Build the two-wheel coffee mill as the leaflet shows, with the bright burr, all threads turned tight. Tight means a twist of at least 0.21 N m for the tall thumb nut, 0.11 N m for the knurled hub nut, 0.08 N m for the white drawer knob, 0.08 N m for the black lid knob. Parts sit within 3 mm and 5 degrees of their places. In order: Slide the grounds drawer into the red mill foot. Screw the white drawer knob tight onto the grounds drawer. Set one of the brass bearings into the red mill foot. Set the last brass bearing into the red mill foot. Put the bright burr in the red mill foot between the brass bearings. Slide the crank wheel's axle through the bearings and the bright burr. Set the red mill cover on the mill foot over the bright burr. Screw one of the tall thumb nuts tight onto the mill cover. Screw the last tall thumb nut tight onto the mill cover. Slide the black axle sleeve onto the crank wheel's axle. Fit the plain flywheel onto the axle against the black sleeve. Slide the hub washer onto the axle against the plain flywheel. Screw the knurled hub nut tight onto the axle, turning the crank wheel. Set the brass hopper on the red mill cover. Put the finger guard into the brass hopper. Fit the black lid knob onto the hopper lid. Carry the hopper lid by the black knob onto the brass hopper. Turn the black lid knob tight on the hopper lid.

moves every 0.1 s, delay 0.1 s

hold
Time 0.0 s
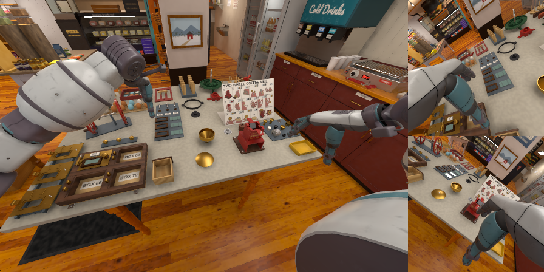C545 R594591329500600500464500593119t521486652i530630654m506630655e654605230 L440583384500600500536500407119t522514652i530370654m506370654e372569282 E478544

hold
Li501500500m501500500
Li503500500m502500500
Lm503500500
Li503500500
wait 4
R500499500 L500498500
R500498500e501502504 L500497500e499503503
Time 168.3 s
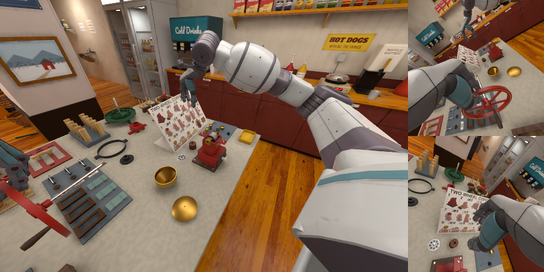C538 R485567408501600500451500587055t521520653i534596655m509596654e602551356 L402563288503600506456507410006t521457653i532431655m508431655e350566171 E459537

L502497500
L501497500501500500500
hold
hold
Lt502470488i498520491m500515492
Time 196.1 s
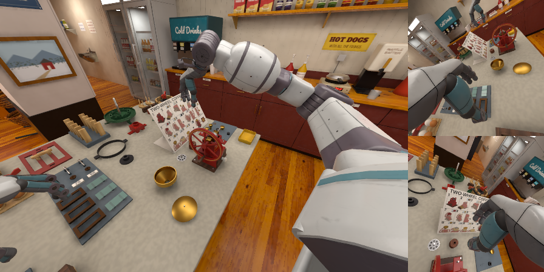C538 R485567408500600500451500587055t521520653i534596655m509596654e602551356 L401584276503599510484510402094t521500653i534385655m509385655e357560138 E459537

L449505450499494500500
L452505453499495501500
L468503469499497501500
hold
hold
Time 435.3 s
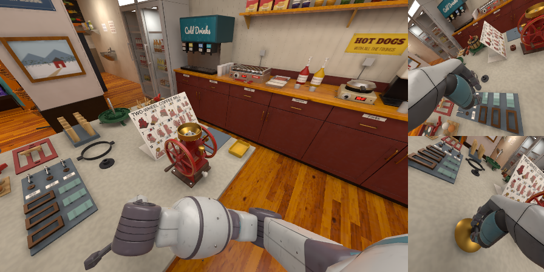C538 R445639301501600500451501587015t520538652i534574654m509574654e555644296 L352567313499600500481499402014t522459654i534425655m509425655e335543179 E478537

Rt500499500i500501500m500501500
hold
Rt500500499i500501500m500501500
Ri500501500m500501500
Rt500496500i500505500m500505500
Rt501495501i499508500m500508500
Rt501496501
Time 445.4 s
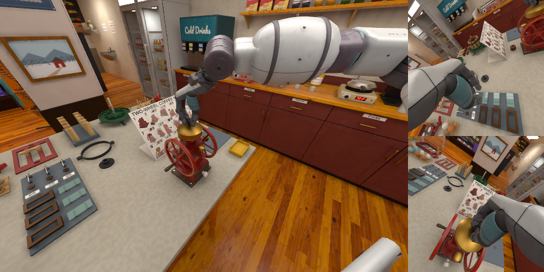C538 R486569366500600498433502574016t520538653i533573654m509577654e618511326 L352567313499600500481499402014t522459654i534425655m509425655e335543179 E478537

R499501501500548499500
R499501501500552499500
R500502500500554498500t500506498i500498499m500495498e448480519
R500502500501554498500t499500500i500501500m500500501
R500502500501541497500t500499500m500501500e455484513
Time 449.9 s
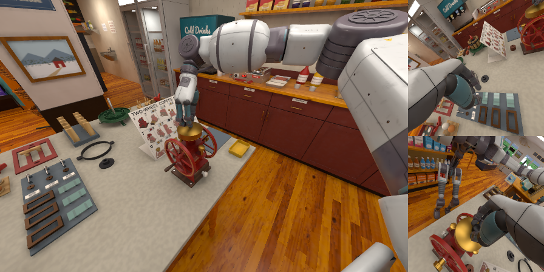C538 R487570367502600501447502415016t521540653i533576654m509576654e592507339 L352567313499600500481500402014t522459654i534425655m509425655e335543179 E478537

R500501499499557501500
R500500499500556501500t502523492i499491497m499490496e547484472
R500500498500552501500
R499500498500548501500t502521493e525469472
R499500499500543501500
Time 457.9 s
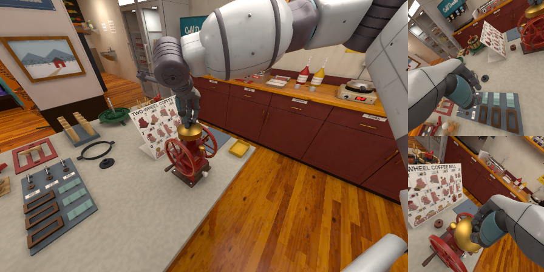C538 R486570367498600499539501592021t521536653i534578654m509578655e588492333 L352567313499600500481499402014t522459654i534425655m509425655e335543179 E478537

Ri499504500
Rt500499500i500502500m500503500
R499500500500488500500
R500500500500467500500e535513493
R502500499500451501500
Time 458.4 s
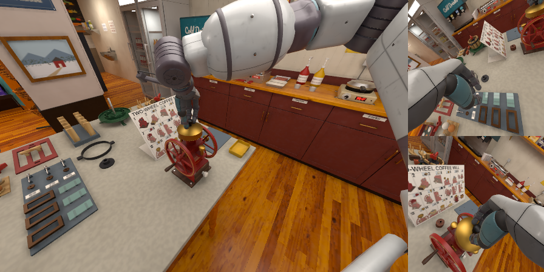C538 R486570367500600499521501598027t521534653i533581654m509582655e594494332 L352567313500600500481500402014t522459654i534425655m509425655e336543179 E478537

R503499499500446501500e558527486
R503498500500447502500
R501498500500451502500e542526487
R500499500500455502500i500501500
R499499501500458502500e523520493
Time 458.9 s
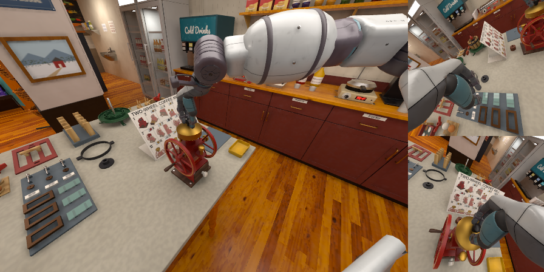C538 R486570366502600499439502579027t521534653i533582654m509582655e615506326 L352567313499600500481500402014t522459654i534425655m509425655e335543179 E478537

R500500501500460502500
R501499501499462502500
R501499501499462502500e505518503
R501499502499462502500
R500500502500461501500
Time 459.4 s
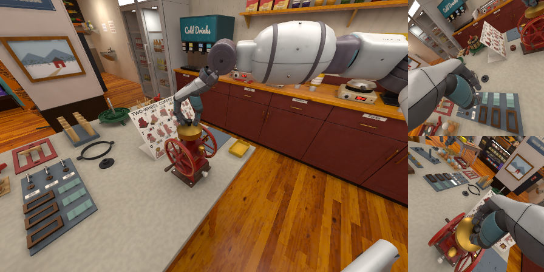C538 R487570366501600499405501531028t521534653i533582654m509582655e619513326 L352567313499600500481500402014t522459654i534425655m509425655e335543179 E478537

R500501501500460501500e483518515
R500500501499457501500
R500499501499454501500e470513520
R500500501499449500500
R499500501500444500500e451509525
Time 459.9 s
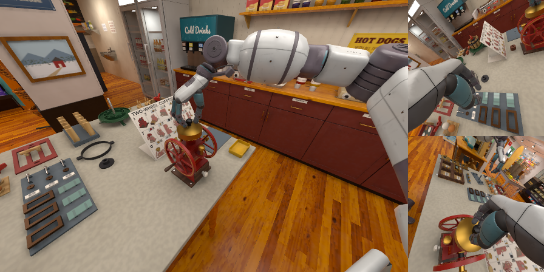C538 R487570366500600501413501451028t521534653i533582654m509582655e608523336 L352567313499600500481499402014t522459654i534425655m509425655e335543179 E478537

R499501501500442500500
R498500501500441499500t500501500m500497499e441502522
R499500501500441499500t500505500i500497500m500494499
R499499500500441499500i500497501m500494500e443497515
R500500500500442499500m500495500e451488509
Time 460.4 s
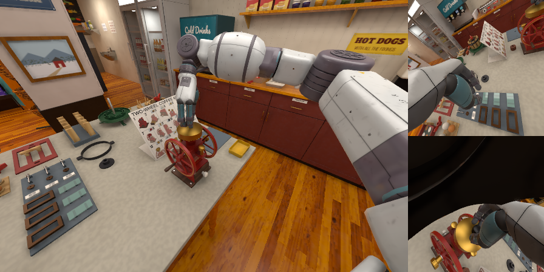C538 R487570367498600501494501400022t521537653i534580654m509578654e582526346 L352567313499600499481499402014t522459654i534425655m509425655e335543179 E478537

R499500500501449498500t500499500i500496500m500502500e459467502
R500500500500486498500t500501500i500499500m500499500e484465496 Le500500500
R501500500500527498500t501512497i499495498m499494498
R503504500500552499500t502522493i499491497m499488496
R503501501500558500500t503529490i498487496m499486494e549505490
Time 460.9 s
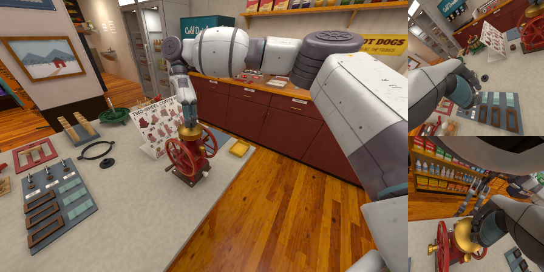C538 R487570367501600501499501400017t521539653i533577654m509575654e580517345 L352567313500600500481500402014t522459654i534425655m509425655e335543179 E478537

R502500500500559500500
R502499499499559500500e556497481
R501500498499559501500t504525491
R501500498500558501500t504524492i499489496m499488495e554490474
R500499498500554501500t504523493i499490497m499489496
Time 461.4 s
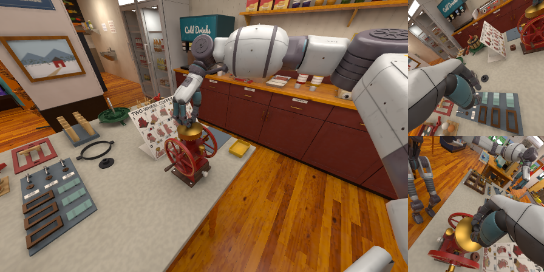C538 R487570367503600500415502447015t520540653i533576654m509575654e605514335 L352567312499600500481500402014t522459654i534425655m509425655e335543179 E478537

R500499499500550501500t504522493m500490496e537482475
R500500499500546502500t504521493i498491497
R499499498501541501500t503519494i498492497m500491496e522475478
R499499498501538501500t503518494m499492496
R499499498500536501500t503517495
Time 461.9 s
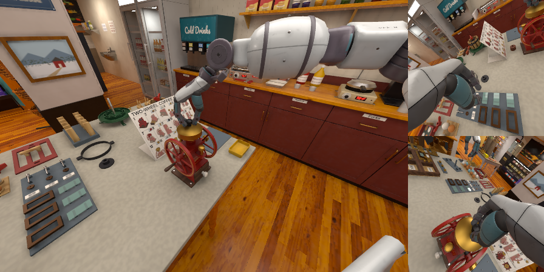C538 R487570367502600499402502520016t521540653i533577654m509575654e616504325 L352567313499600500481500402014t522459654i534425655m509425655e335543179 E478537

R499500498500535501500e503478488
R499499498500533500500t503519494i499490497m500491496e501490495
R499500499501533499500t503521493m500490496e499504503
R499500500501536499500e495514510
R499500500501539500500e489519515
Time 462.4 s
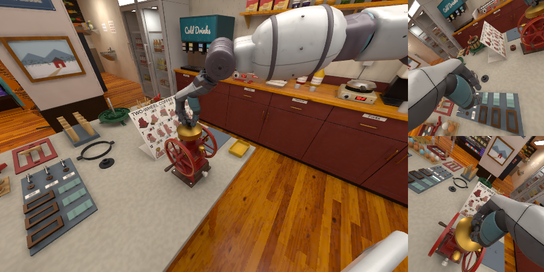C538 R487570367501600498430502571015t521540653i534577654m509575654e616501324 L352567313499600500481499402014t522459654i534425655m509425655e335543179 E478537

R498500499501542500500e481521520
R498500500500547499500e469516524
R498500500500552499500t502516495i498492498m500492497
R498500501500556498500t501506499i499497499m500497499
R498500501501556498500t500499500i500501500m500501500e441480518
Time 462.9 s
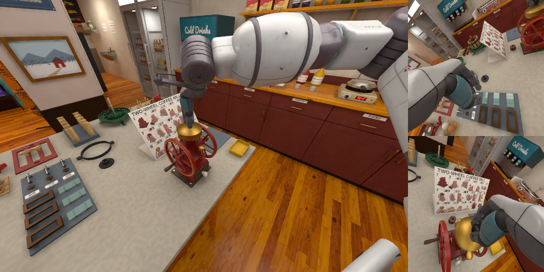C538 R486570366498600498495502600016t521539653i534577654m509575654e606507332 L352567312499600500481499402014t522459654i534425655m509425655e335543179 E478537

R499500501501539498500
Ri500501500m500501500
R501500501500504499500t501500500i500501500m500501500
Rt501498500i500503500m500502500
Rt500497500i500503500m500503500
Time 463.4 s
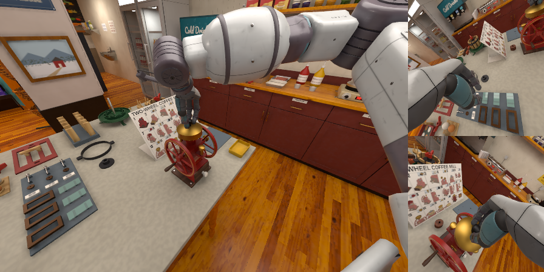C538 R486570367498600499539502592021t521537653i534578654m509577654e590502337 L352567313499600500481499402014t522459654i534425655m509425655e335543179 E478537

Rt500498499
R499500500500490500500i500501500
R500500499500471500500t500499500m500503500e529507492
R502500499500454500500i500501500
R503499499500447501500e555520483
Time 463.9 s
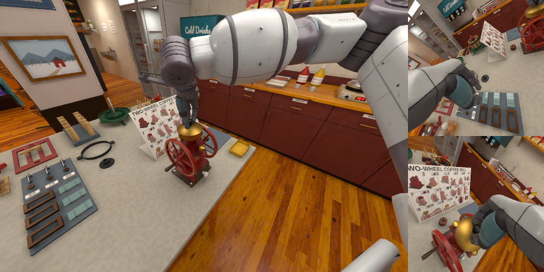C538 R486570366500600498506502600027t521534653i534581654m509581654e600504334 L352567313500600500481500402014t522459654i534425655m509425655e335543179 E478537

R503499499500447502500
R501498500500450503500e543518482
R500499500500453503500
R500499501500456502500e525514489
R500499501500459502500
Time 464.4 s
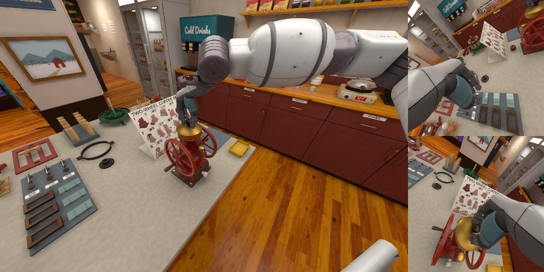C538 R486570366501600499430502571028t521534653i534582654m509582654e618513327 L352567313499600500481499402014t522459654i534425655m509425655e335543179 E478537

R501499501500461502500
R501500501499462502500
R501500501499461501500e497516506
R500499502499460501500
R500500501499459501500
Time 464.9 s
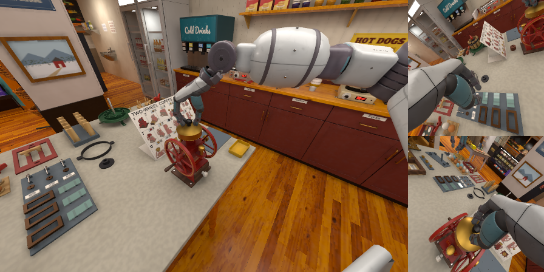C538 R487570366501600500401501511028t521534653i534582654m509582654e618521329 L352567312499600499481499402014t522459654i534425655m509425655e335543179 E478537

R499499501499457501500e477515517
R500500501499453500500
R500499501500448500500e459510523
R500501501500446500500e452509524
R499500501499445500500t500501500e449505522
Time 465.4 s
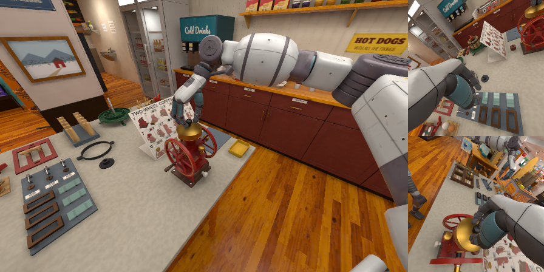C538 R487570367500600501419501442028t521534653i534582654m509582654e607527337 L352567313499600499481499402014t522459654i534425655m509425655e335543179 E478537

R499500500499445499500t500504500i500497500
R499500500500445499500e444499518
R499500500500445499500t500504500i500497500
R499499500500449499500t500503500i500497500e456485508
R499500500500482499500t500500501i500497500e484484501
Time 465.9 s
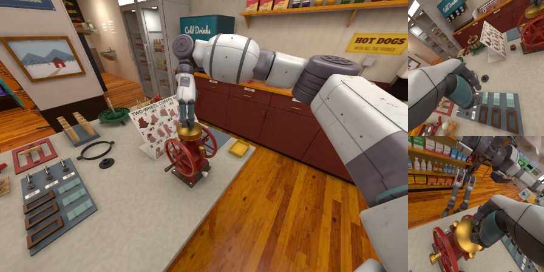C538 R487570367499600501506501400023t521537653i534578654m509582654e579528347 L352567313499600499481499402014t522459654i534425655m509425655e335543179 E478537

R500498500500522498500t500498500i500497500e516485494
R503500499500548498500i500499500
R503501499500555499500t501511497i499496499m500495498
R502502500500555500500t502524493i498491497m500489496
R500502500499555501500t504534488i498486495m499485494
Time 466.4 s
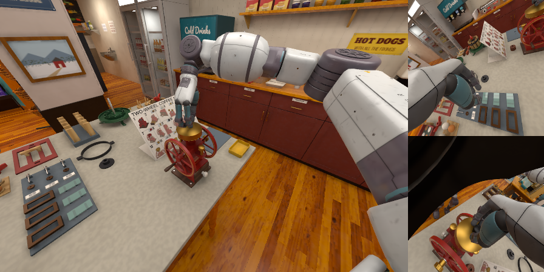C538 R487571367502600501445502417016t521541652i533575654m509581654e594525342 L352567313499600500481500402014t522459654i534425655m509425655e334543179 E478537

R499502499500555501500t504529489i498487495m499485494e554496477
R499502499500555501500i498486495
R499503499500551502500t503528489m500485494e541487476
R499503500500547502500
R499504500500543501500
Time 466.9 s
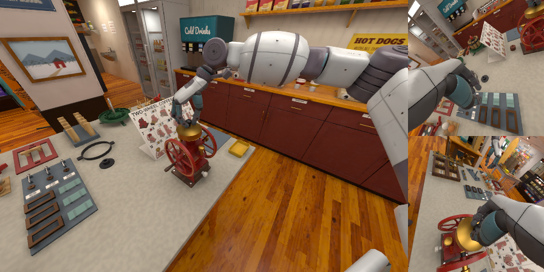C538 R487571367502600499400502491014t522543652i534574653m509580653e615521331 L352567313499600500481500402014t522459654i534425655m509425655e335544179 E478537

R499505501500541501500e516483485
R499505501500539501500
R499505501500538500500
R499505501500537500500
R499506501500537499500e493492502
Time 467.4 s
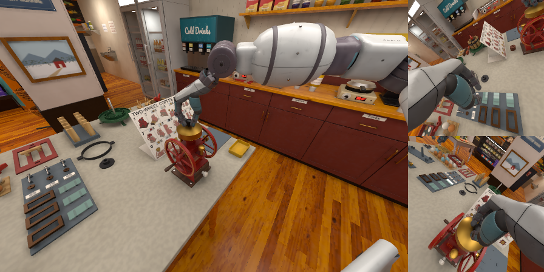C538 R486571366500600498416501555014t522543652i534573653m509580653e619512326 L352567313499600500481500402014t522459654i534425655m509425655e335544179 E478537

R500506502500539499500e489495506
R500506502500543499500
R500506502500546499500
R500506502500550498500e459478515
R501506502500553498500e449475516
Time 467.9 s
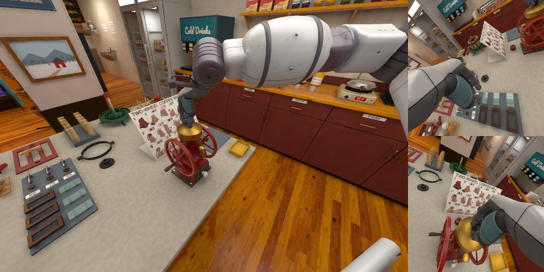C538 R486571367498600498476502597013t522543652i534573653m509580653e608506331 L352567313499600500481499402014t522459654i534425655m509425655e335544179 E478537

R501506502500555498500e443475516
R502506502500549498500e446482514
R502506501500530497500
R502506501500512498500
hold
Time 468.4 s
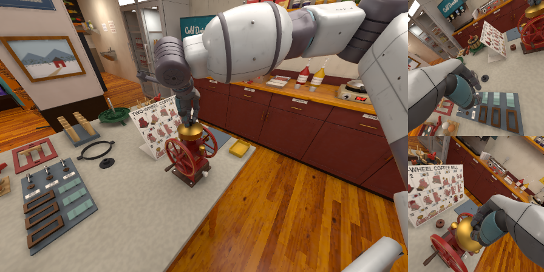C538 R486570367498600500538501592013t522543652i534573653m509580653e590498336 L352567313499600500481499402014t522459654i534425655m509425655e335543179 E478537

hold
hold
R502503500t502525490i497489496m499486495
R502499500499500499500t501512496i499495498m499494498
R502498500t500499500i501500500m500499500
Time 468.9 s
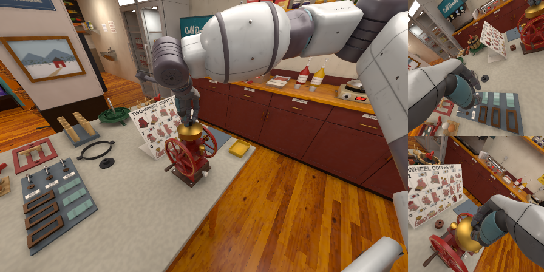C538 R486570367498600500538501592014t522543652i534574653m509580654e590498336 L352567313499600500481500402014t522459654i534425655m509425655e335543179 E478537

R502498500500499499500i500501500m500501500
R502498500
Rt500501500i499501500m500501500
Rt500499500i500502500m500502500
Rt500498499i500503499m500503499
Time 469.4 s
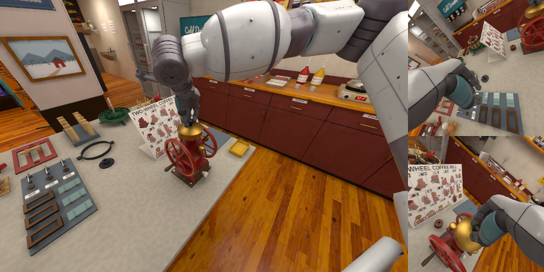C538 R486570367499600499537501593020t523539653i534576654m509582654e590498335 L352567313499600500481500402014t522459654i534425655m509425655e335543179 E478537

Rm500502499
Ri500501500m500499500
R500500500500488501500
R500500499499468501500t499501500m500497501e534512492
R501500499500451501500t499499500i500501500m500498500
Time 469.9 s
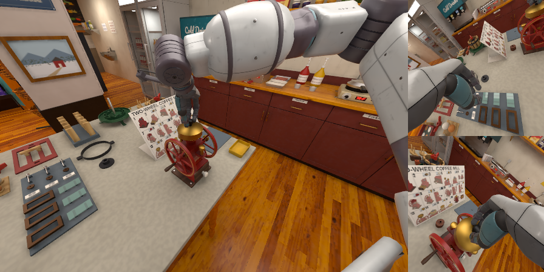C538 R486570367499600499528501596022t523538652i535578653m509583654e592498335 L352567313499600500481500402014t522459654i534425655m509425655e335543179 E478537

R502499499500445501500t499497501i500502501m500499500e555523484
R502500499500446502500e550520482
R501500500500451502500t500498501
R500500500500455502500t500499501i499500501m500500501e532520488
R499500500500458502500t500503500i499497500m500497500
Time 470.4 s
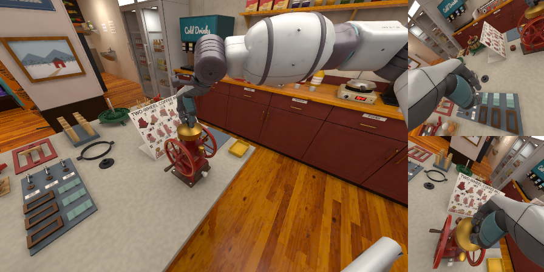C538 R486570366501600499444502583026t521535653i535580654m509582654e613507328 L352567313499600500481500402014t522459654i534425655m509425655e335543179 E478537

R500500501500459502500t500504500i499495500m500496500
R501500501500461502500t500505500i500494500m500495500e508518500
R501500501499461502500i500495500m500501500
R500500501499461501500t500498500i500494500
R500501501499462501500t499502499i500498499m500498499e489516511
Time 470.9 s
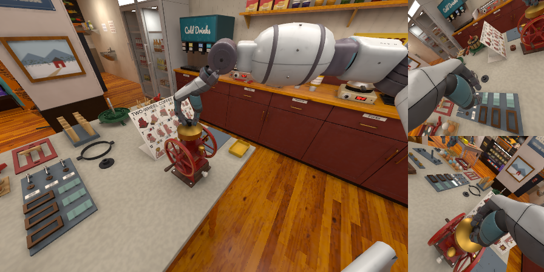C538 R487569366501600500402501522019t522538653i534574655m509580654e619518328 L352567313499600500481499402014t522459654i534425655m509425655e335543179 E478537

R499501501499482501500t500515496i499493498m499491498
R499501501499511500500t502528491i498488495m499486495
R500500500500532500500t503534487i497485494m499484494
R500501499500538500500t503528489i497488495m499486494e507480490
R500502499500538500500t502525491i497489496m499487495
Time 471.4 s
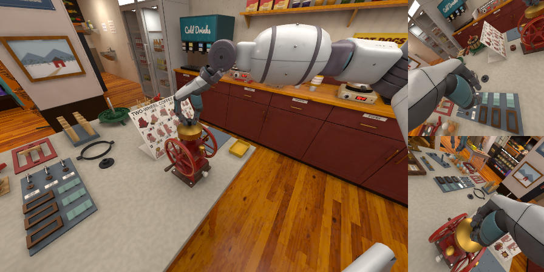C538 R487570366500600499407501537013t521541653i534571654m509578654e620515327 L352567313499600500481499402014t522459654i534425655m509425655e335543179 E478537

R499503500500539499500t503528490i497488496m499485494
R499504500500540499500t504531488i497486495m500483493e490499506
R500505500500543499500e483501511
R501507501500545499500
R500508501500549498500m499482492
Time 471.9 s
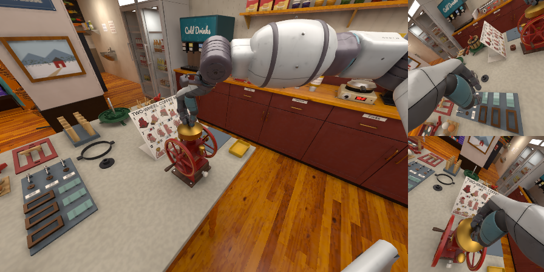C538 R486570366499600499447501585014t520541652i533571654m509579654e617513328 L352567313499600500481499402014t522459654i534425655m509425655e335544179 E478537

R500509501499552498500e452479518
R501511501499555498500e443479519
R502512502499555497500e441481518
R502512501499539497500t507531488i498487494m499482493e456489513
hold
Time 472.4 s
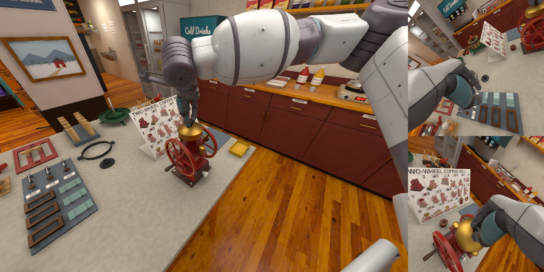C538 R486570367497600500535501594013t515541652i533569653m510580654e592502337 L352567313499600500481499402014t522459654i534425655m509425655e336544180 E478537

hold
hold
hold
hold
R502506500498499499500
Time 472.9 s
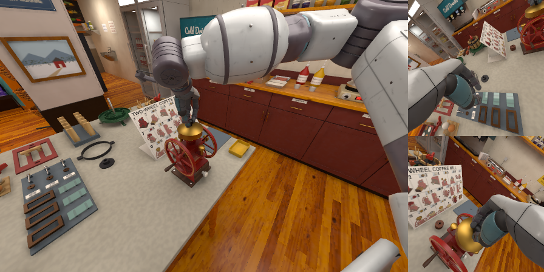C538 R485570367498600500538500593012t515541652i533568653m510580654e590501337 L352567313499600500481500402014t522459654i534425655m509425655e335544179 E478537

R502501500498498499500
R502500500499498500500
R501500500t507524492i498491497m498486495
Rt502508498i499497499m499495499
Rt499500500i500499500m501500500
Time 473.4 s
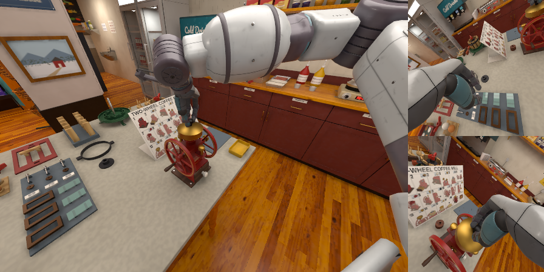C538 R485569367498600500536501593013t516541652i534569653m510580654e591501337 L352567313499600500481499402014t522459654i534425655m509425655e335543179 E478537

Rt498499500i500500499m501501500
hold
Rt499500499i499500499m500501499
Rt499498499i499502499m500503499
Rt501493500i500510501m500507500
Rt504492500i500514501m499507500
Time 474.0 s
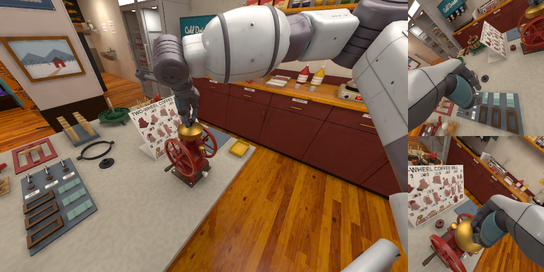C538 R485570367499600499536501593019t515538652i534571653m511583654e591501337 L352567313499600500481499402014t522459654i534425655m509425655e335543179 E478537

Rt505495501i500515501m499503500
Rt504499501i500506501m499499500
Ri500500501m499497501
Rt502504500
Rt501506500i500495500m500495500
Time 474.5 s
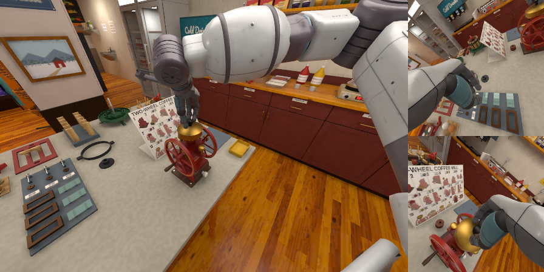C538 R486570367499600499536501593035t520531653i534586655m509587654e591501337 L352567313499600500481499402014t522459654i534425655m509425655e335543179 E478537

Rt501505500i500494500m500494500
Ri500494500m500494500
Rt500503500i500494500m500495500
Rt500503500i500494500m500500499
Rt500504500i500494500m500500499
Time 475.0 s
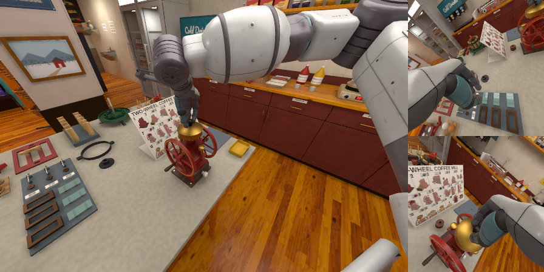C538 R486570367499600499536501593022t521537653i534578655m509581655e591501337 L352567313499600500481499402014t522459654i534425655m509425655e335543179 E478537

Rt500499500i500494500
Ri500494500
Rt500506498i499496498m500497499
Rt502519494i498492496m499492497
Rt502520494i498492496m499492497
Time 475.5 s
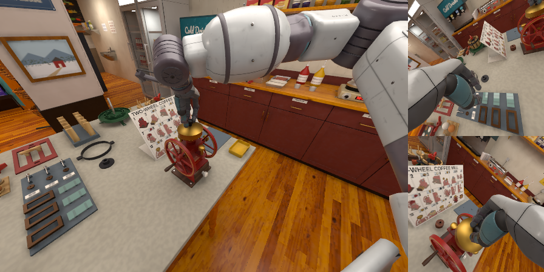C538 R485570367499600499536501593016t521539653i534571655m509581654e591501337 L352567313499600500481499402014t522459654i534425655m509425655e335543179 E478537

hold
R499499500t502520494i498490497m500490497
R498499500t502521493i498489496m500489496
Rt502516495i498492497m500492497
Rt501505499i499498499m500497499
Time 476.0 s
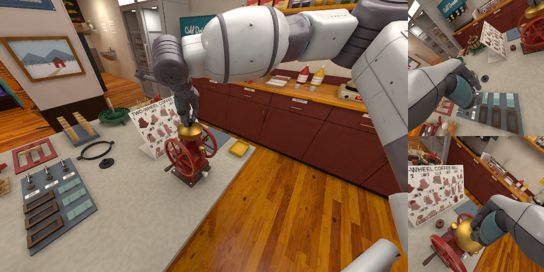C538 R485570367499600499536501593014t521541653i534570654m509581654e590501337 L352567313499600500481499402014t522459654i534425655m509425655e335543179 E478537

R499500500t500499500i500501500m499500500
Ri500501500m500501500
Rt500499500i500501500
Rt500499500i500502500m500501500
Rt500497500i500504500m500503500
Rt500493500i500510500m500507500
Ri500511500
Ri500508500m501503500
